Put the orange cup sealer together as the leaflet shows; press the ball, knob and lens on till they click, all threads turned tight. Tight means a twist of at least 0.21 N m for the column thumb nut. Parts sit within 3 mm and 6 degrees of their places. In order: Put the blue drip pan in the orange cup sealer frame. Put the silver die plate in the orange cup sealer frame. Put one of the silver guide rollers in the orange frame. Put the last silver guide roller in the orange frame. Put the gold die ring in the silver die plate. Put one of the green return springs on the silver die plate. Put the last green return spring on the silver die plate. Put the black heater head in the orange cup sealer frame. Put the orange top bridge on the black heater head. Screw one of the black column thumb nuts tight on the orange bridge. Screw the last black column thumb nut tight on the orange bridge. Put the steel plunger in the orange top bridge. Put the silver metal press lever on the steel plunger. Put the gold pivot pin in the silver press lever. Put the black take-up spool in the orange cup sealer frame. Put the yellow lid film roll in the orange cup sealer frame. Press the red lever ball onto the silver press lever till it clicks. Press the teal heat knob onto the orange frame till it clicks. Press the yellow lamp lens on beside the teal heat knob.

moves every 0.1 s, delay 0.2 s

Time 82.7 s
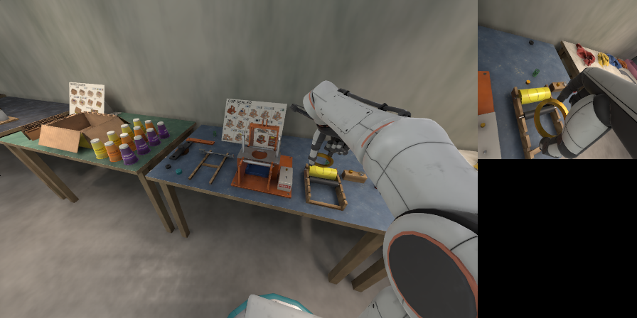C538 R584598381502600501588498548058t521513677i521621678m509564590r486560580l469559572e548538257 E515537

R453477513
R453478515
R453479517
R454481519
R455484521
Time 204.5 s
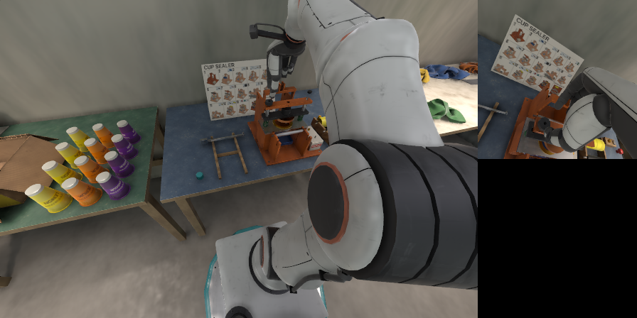C551 R532574398500600504499496600026t521533677i522600678m509561605r486557594l469555585e530533261 E485550

R500479499e500480500
R500482500e500480500
R501487500e500480499
hold
hold
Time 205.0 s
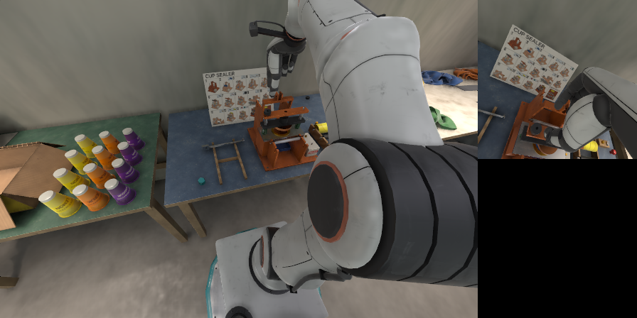C551 R532574398500600504499496600026t521533677i522600678m509561605r486557594l469555585e530533261 E485550

hold
hold
hold
B500499500
B502494500
B504485500
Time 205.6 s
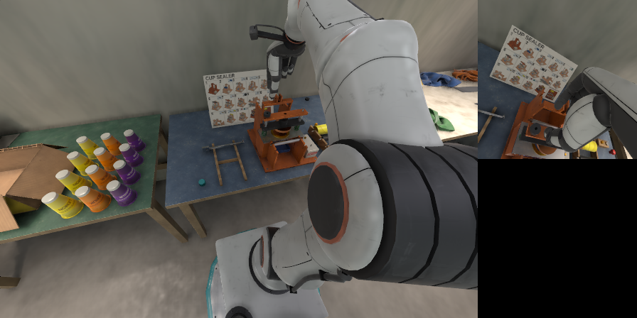C551 R532575398500600504499496600026t521533677i522600678m509561605r486557594l469555585e530532261 E485550

B506475500
B509466500
B511458500
B513451500
B514445500
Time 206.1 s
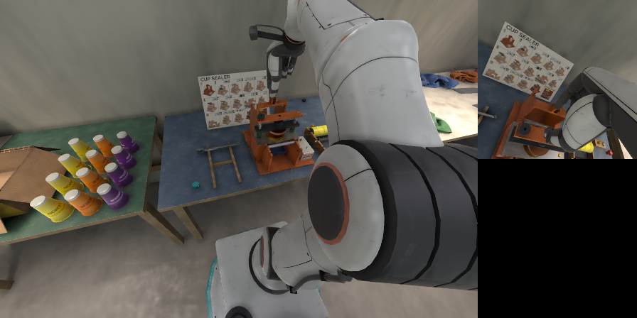C551 R532575398500600504499496600026t521533677i522600678m509561605r486557594l469555585e533532262 E485550

B515439500
B516436500
B517435500
B517434500
B517434500
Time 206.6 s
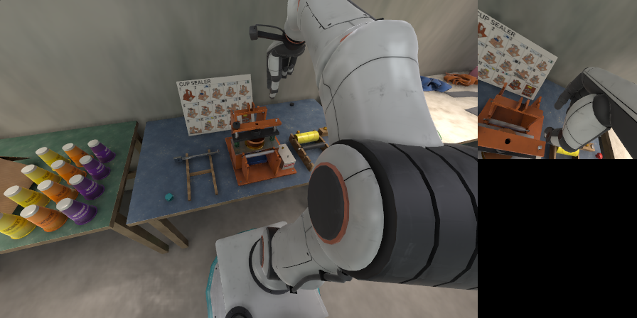C551 R532575398500600504499496600026t521533677i522600678m509561605r486557594l469555585e531532261 E485550

B516436499
B515441499
B514445500
B513451500
B511459500
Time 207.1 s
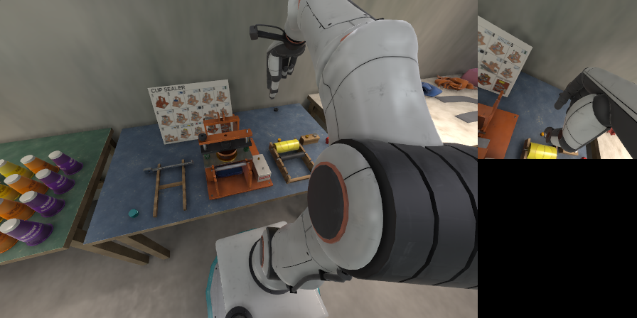C551 R532575398500600504499496600026t521533677i522600678m509561605r486557594l469555585e530532261 E485550

B508468500
B506477500
B504485500
hold
hold
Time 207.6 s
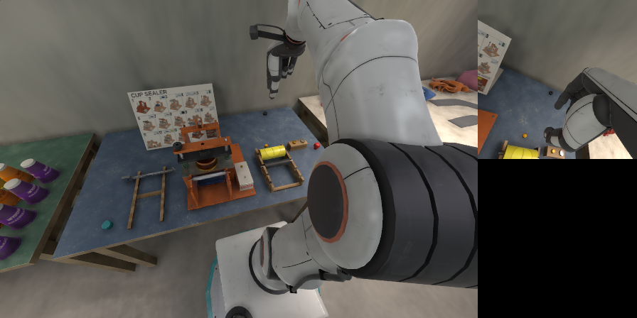C551 R532575398499600504499496600026t521533677i522600678m509561605r486557594l469555585e530532261 E485550

hold
hold
hold
R501508510500502500500
R502517522500503500500
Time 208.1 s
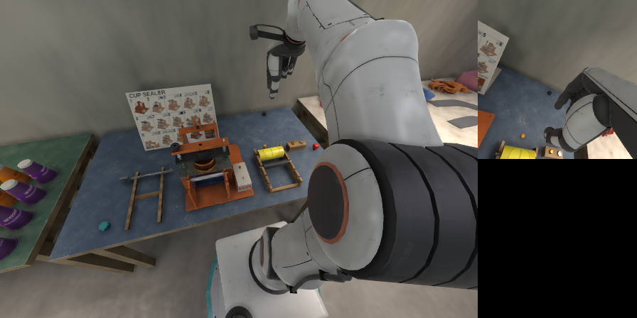C551 R532575398500600504499496600026t521533677i522600678m509561605r486557594l469555585e530532261 E485550

R504526534500505500500
R505528540500507500500
R505531544500508500500
R505530545501509500500
R505530544501510499500
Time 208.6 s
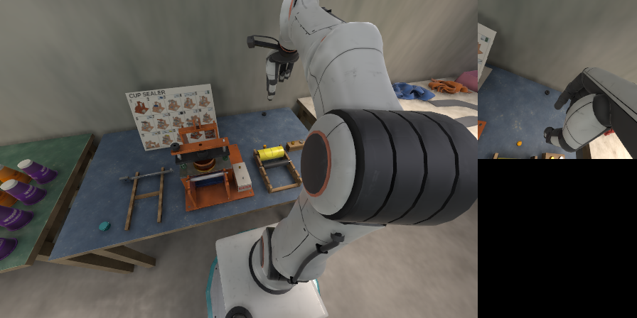C551 R533584411500600503506497600026t521533677i522600678m509561605r486557594l469555585e531532273 E485550

R506530544501510499500
R506530543502510500500
R507529543502511500500
R507531542502510499500
R507531542502509499500
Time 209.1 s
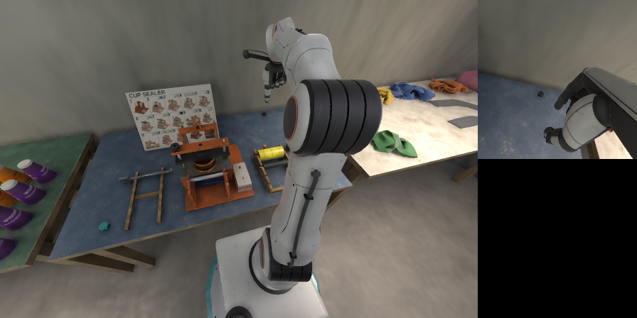C551 R536601435500600502524498597026t521533677i522600678m509561605r486557594l469555585e532537297 E485550

R507532542501509499500
R507533541501509499500
R507533540502508499500
R507532539502507500500
R506530535502506500500
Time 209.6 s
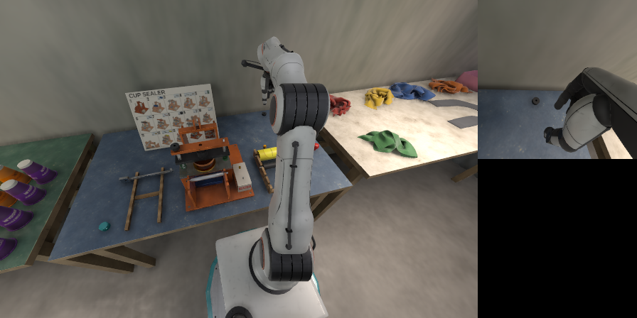C551 R540619458501600501541499591026t521533677i522600678m509561605r486557594l469555585e531550321 E485550

R505527531502504499500
R504523526502503499500
R504520522
R503517519501502500500
R502515515
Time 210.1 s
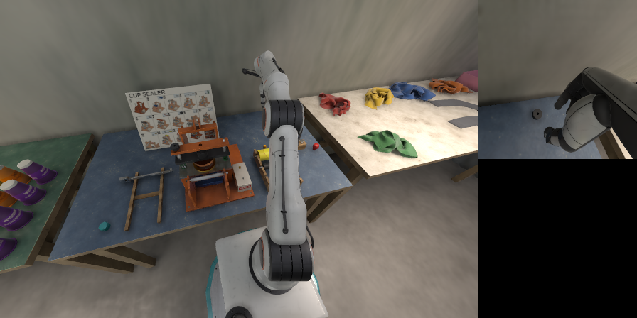C551 R543636477501600501550498587026t521533677i522600678m509561605r486557594l469555585e532574342 E485550

R501516510
R501517504
R501517501
R501515500
R500509500
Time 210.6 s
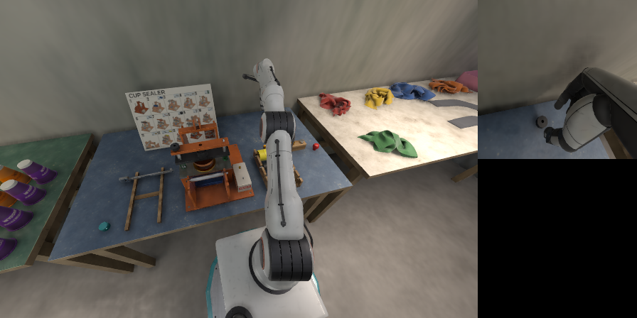C551 R544645483501600501551499586026t521533677i522600678m509561605r486557594l469555585e532583347 E485550

hold
hold
hold
hold
R501505499
R501510500
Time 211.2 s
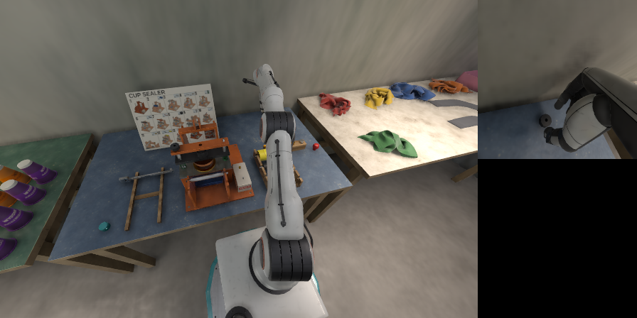C551 R544649483501600502551498586026t521533677i522600678m509561605r486557594l469555585e532583347 E485550

R501515501501500499500
R501514501
R501513500
R501511500
R500508501
